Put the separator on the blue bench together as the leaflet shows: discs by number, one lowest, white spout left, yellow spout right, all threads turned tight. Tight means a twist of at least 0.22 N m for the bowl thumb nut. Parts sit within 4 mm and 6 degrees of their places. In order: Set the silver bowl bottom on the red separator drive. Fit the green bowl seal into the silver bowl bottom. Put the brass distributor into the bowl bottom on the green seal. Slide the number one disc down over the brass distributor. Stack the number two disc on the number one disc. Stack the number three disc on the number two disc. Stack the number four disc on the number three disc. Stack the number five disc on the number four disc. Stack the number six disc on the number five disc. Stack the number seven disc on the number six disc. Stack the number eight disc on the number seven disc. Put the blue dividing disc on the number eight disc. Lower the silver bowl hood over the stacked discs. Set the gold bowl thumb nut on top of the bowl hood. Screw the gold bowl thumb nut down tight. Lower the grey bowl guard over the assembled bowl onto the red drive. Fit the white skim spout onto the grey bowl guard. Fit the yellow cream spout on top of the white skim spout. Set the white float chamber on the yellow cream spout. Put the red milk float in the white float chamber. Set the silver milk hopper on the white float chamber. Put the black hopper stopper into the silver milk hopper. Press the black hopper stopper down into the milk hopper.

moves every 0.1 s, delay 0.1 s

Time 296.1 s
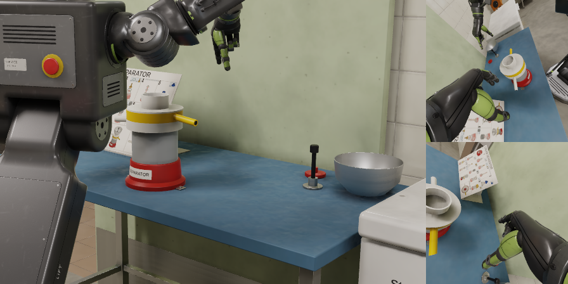C512 R513542694512599507486494599071t515488623i515604624m506544574r490540566l479539560e539480597 L414530727500600500404500526078t515499625i524406626m506406626r490460566l479461560e337511696

R570492482506526502500
R570498477505527503500
R568506475505528505500
R563515475505528506500
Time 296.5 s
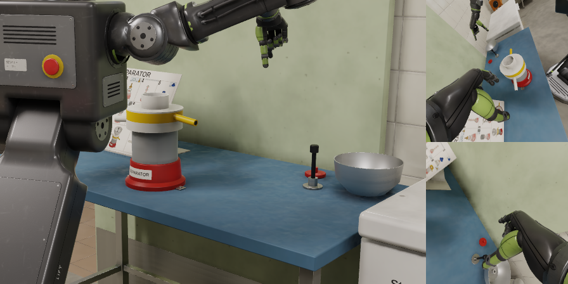C512 R543539687511599511524486596071t515488623i515604624m506544574r490540566l479539560e544494582 L415530727500600500404500527078t515499625i524406626m506406626r490460566l479461560e337511696

R554524477503528508500
R543531482502526509500
R532537489502524509500e504554503
R520540497501522509500e502554514
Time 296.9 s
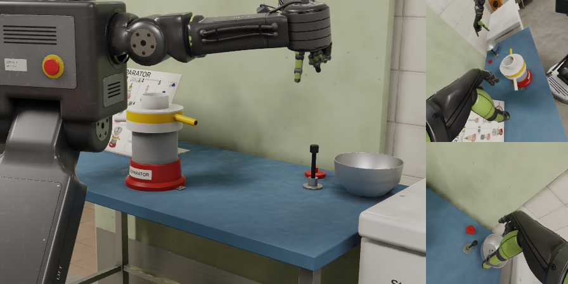C512 R567549678503599514562487577071t515488623i515604624m506544574r490540566l479539560e548516576 L415530727500600500404500527078t515499625i524406626m506406626r490460566l479461560e337511696

R509540507500519509500e499551522
R499537516499517508500e497548531
R490531524499514507500e495540537
R483524530499512505500e493533541
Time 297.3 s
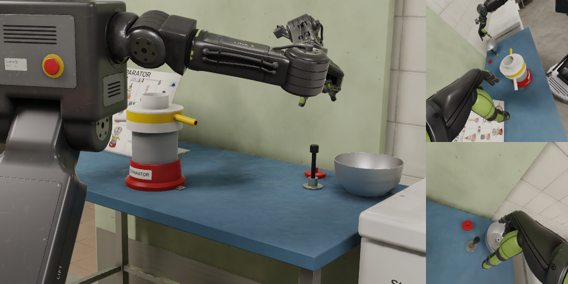C512 R573566681493599515583497556071t515488623i515604624m506544574r490540566l479539560e548538585 L415530727500600500404500527078t515499625i524406626m506406626r490460566l479461560e337511696

R479516532499510503500e491526543
R477509533499508501500e490519541
R476504532500506499500e489514540
R477499529500505499500e489509536
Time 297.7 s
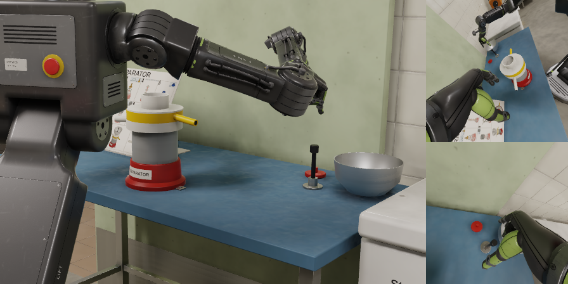C512 R564575695489598515591503542071t515488623i515604624m506544574r490540566l479539560e544549603 L415530727500600500404500526078t515499625i524406626m506406626r490460566l479461560e337511696

R479496525500504499500e490505532
R482494520501503498500e492502526
R486494515501502498500e493501520
R491494509e495500514
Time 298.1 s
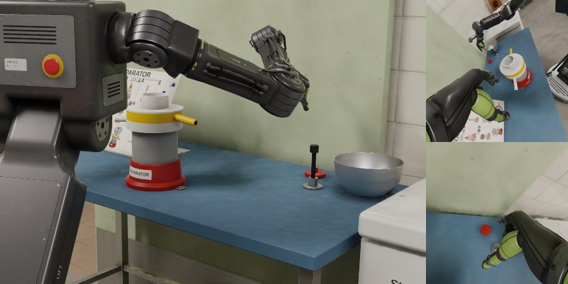C512 R556574707492598516593501536071t515488623i515604624m506544574r490540566l479539560e540552616 L415530727500600500404500526078t515499625i524406626m506406626r490460566l479461560e337511696

R495496504500501499500e497500507
hold
hold
hold
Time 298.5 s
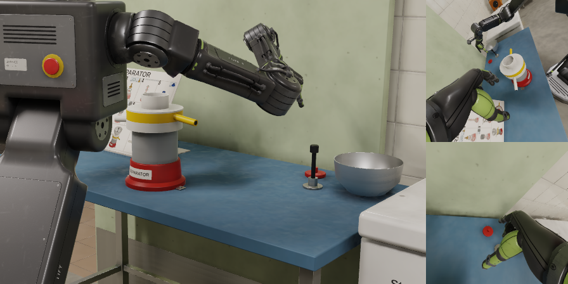C512 R553573710494599516594500535071t515488623i515604624m506544574r490540566l479539560e539551620 L415530727500600500404500526078t515499625i524406626m506406626r490460566l479461560e337511696

R501494499t500510501i500489501
R503491500t500511501i500488501
R511504503t500514500i500487500
R521522505t500512500i500488500
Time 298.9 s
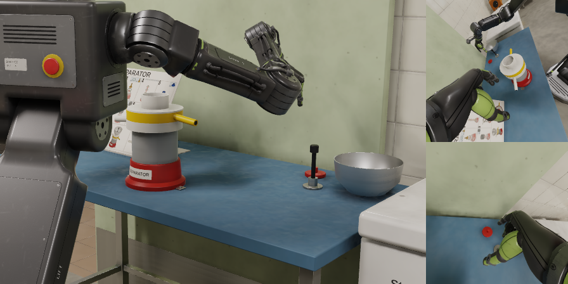C512 R554571710494599516594500535058t515496624i515595625m506544574r490540566l479539560e539551620 L415530727500600500404500526078t515499625i524406626m506406626r490460566l479461560e337511696

R530537507501499500500t500513500i500487500
R537544510t500514500i500487500
R540548510t500512500i500488500
R538548509t500510500i500488500
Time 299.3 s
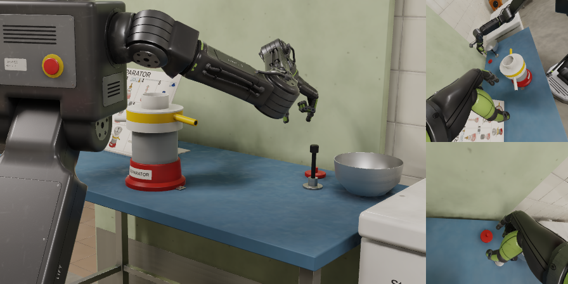C512 R567586713493598516593500536034t515512624i515579625m506544574r490540566l479539560e537554621 L415530727500600500404500526078t515499625i524406626m506406626r490460566l479461560e337511696

R527548507t500509500i500495500
R515546504t500504500i500498500
R506534501t500503499i500494499m500500499l500500499
R501520499t500503500i500498500m500500501l501500500
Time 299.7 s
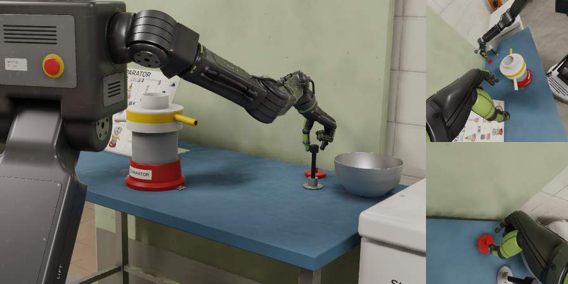C512 R579607717493598516593501536018t515523624i515570625m506544574r490540566l479539560e532558627 L415530727500600500404500526078t515499625i524406626m506406626r490460566l479461560e337511696

R499509499t500505499i500494499m500500499
R499504499t500501500i500501500m500500501
Rt500504499i500495499m500500499l500500499
Rt500498501i500502501m500500501l499500500
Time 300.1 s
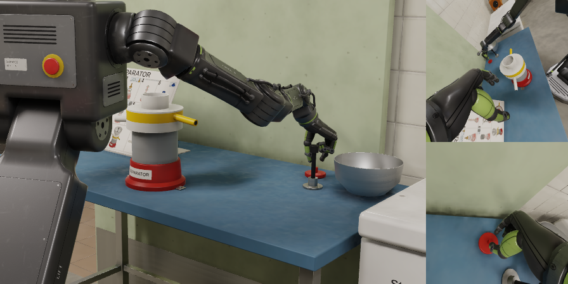C512 R580613717494598517593500536012t515527624i515565625m506543574r490540566l479539560e531559628 L415530727500600500404500526078t515499625i524406626m506406626r490460566l479461560e337511696

Rt500504499i500495499m500500499r500500499l500500499
Rt500498501i500503501m500500501r500500501l500500501
Rr500500501
hold
hold
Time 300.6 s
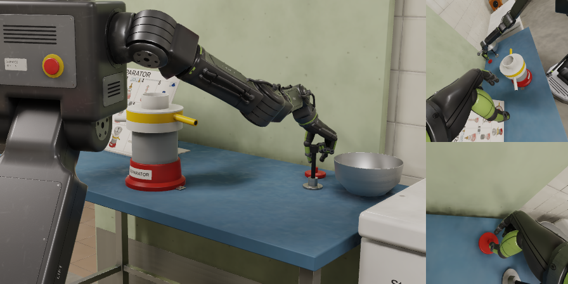C512 R580614717494598517593500536013t515527624i516566626m506543574r490540566l479539560e530559628 L415530727500600500404500526078t515499625i524406626m506406626r490460566l479461560e337511696

R498497499
hold
R499498499
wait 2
R500505499
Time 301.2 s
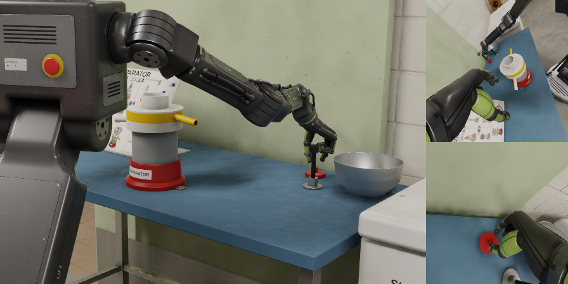C512 R580613717494598517593500536014t515526625i516567626m506543575r490540567l479539560e531559628 L415530727500600500404500527078t515499625i524406626m506406626r490460566l479461560e337511696

R500511499
R499513499
R499510498
R499505498
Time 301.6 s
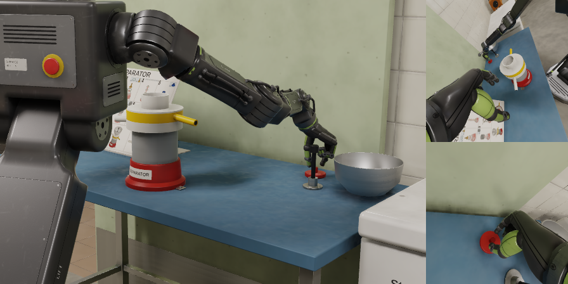C512 R580618717494598517593500536014t515526625i516567626m506543575r490540567l479539560e529560629 L415530727500600500404500527078t515499625i524406626m506406626r490460566l479461560e337511696

hold
hold
Rt500506500i500494500
hold
Rt500506500i500493500
